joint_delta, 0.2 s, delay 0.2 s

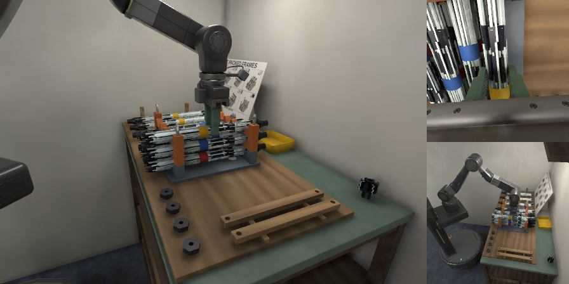R joints 47 54 61 0 65 -2, 441 -498 129, 0 1 -100, -70 -71 -1, 31. Torso joints 443. Base. Camera -151 -734 343, 87 34 -37, 37 -93 1

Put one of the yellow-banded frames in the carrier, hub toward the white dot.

R500500500500501500515 B500500500
